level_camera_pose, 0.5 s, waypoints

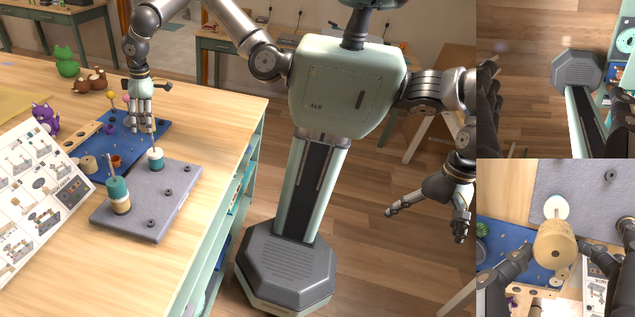R -271 527 842, 0 100 -1, 7 -1 -100, 47, tips 0 -34 145, 23 79 145, 0 31 146, -23 78 145. L 473 523 445, 0 100 0, -95 0 31, 126, tips 0 76 145, 23 -74 147, 0 -74 147, -23 -74 147. Base. Camera 1611, 4 63 78, 100 -7 0
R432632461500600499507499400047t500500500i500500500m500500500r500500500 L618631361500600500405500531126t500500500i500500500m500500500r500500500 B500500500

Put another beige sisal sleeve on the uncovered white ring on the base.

R435635460500600499506499400032t500511498m500483496
